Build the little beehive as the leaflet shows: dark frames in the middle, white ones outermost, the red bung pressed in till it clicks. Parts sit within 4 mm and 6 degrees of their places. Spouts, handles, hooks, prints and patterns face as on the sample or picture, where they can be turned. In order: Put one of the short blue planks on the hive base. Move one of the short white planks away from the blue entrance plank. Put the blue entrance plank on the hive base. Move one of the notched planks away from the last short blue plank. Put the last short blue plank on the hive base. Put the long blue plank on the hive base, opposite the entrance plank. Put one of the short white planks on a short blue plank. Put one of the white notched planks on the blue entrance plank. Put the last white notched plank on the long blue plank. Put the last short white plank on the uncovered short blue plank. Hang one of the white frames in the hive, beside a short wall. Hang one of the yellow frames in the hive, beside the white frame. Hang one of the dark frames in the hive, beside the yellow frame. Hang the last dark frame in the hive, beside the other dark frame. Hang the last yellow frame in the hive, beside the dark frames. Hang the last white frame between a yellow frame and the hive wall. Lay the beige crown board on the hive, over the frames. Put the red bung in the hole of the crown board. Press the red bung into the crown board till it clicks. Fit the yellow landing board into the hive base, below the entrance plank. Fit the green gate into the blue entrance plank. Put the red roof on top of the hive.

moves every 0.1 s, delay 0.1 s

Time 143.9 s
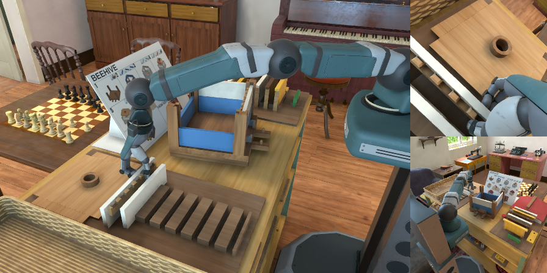C532 R463638419546585475420552530012t517547621i523573596m505575602e550563440

R506500514
R507500518500501499500
R508500519500501498500
R508500519
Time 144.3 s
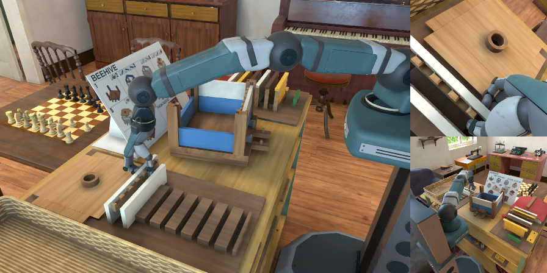C532 R466638425547585475421553531012t518547621i523573596m505576602e551556443

R508500520500500498500
R509500520500500498500
R508500519500500498500
R507500517
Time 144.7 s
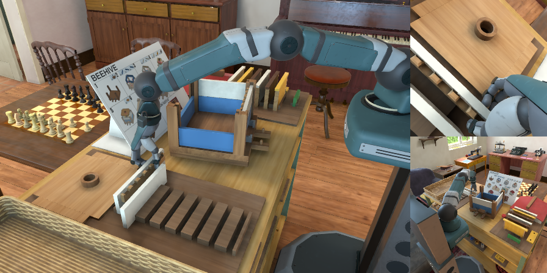C532 R469638433549584476422555531012t518547621i523573596m505576602e552551447

R506500514500500499500
R504500508500500499500
hold
hold
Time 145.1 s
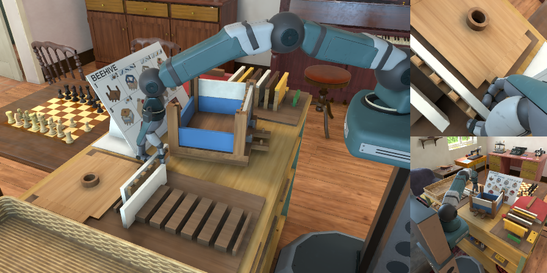C532 R472638438550583476423556531012t518547621i523573596m505576602e552549448

hold
Rt496487504i500499500m500499500
Rt494481505
Rt493478505
Rt498493502i500501500m500501500
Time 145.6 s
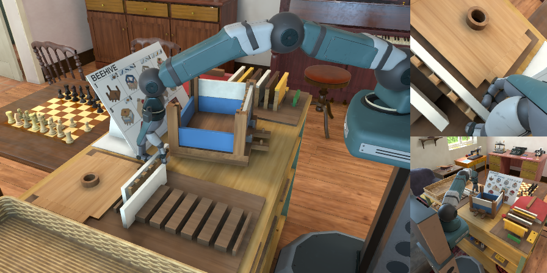C532 R471638438551583476423556531020t515538624i523572596m505575602e552549448

Rt502507499
Rt503512498
Rt502510498
hold
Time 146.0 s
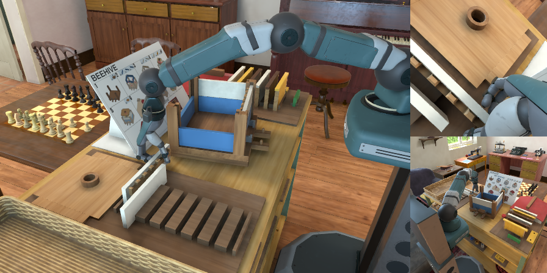C532 R471638438551583476423556531022t515537625i523573596m505576602e552549448

hold
hold
hold
hold
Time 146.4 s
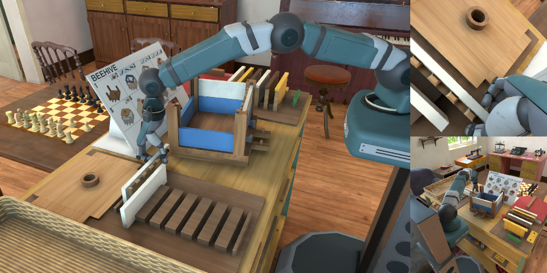C532 R471638438551583476423556531019t515541624i523573596m505576602e552549448

hold
hold
hold
R500492500
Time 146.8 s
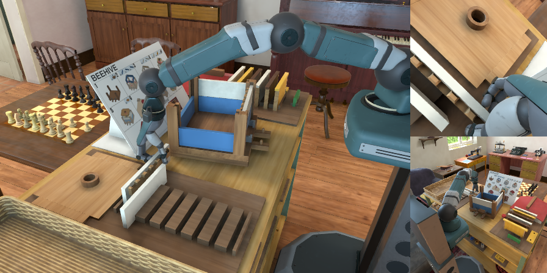C532 R471638438551583476423556531019t515541624i523573596m505576602e552549448

R501484499
R500480497500500499500
R498482493500500498500
R493489485500500497500
